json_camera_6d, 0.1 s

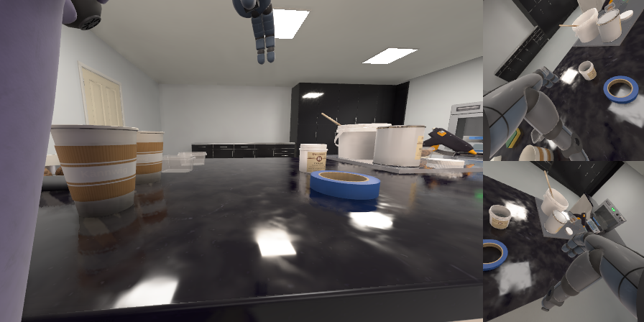R 305 -197 141, 0 99 14, 65 -10 76, 83, tips 17 -11 104, 26 92 107, 7 92 107. L 29 -187 255, 4 99 12, -29 12 -95, 83, tips 17 31 91, 26 -113 92, 7 -113 92. Camera 97, 0 -99 -14
{"right": {"position": [0.305, -0.197, 0.141], "rotation": [-0.763, -0.087, 0.641, 0.647, -0.105, 0.755], "gripper": 0.083, "thumb": [0.017, -0.011, 0.104], "index": [0.026, 0.092, 0.107], "middle": [0.007, 0.092, 0.107]}, "left": {"position": [0.029, -0.187, 0.255], "rotation": [0.955, -0.005, -0.296, -0.293, 0.123, -0.948], "gripper": 0.083, "thumb": [0.017, 0.031, 0.091], "index": [0.026, -0.113, 0.092], "middle": [0.007, -0.113, 0.092]}}

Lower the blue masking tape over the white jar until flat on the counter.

{"right": {"position": [0.305, -0.197, 0.142], "rotation": [-0.763, -0.087, 0.641, 0.647, -0.106, 0.755], "gripper": 0.083, "thumb": [0.017, -0.011, 0.104], "index": [0.026, 0.092, 0.107], "middle": [0.007, 0.092, 0.107]}, "left": {"position": [0.050, -0.163, 0.247], "rotation": [0.980, -0.094, -0.175, -0.162, 0.128, -0.978], "gripper": 0.083, "thumb": [0.017, 0.031, 0.090], "index": [0.026, -0.113, 0.092], "middle": [0.007, -0.112, 0.092]}}
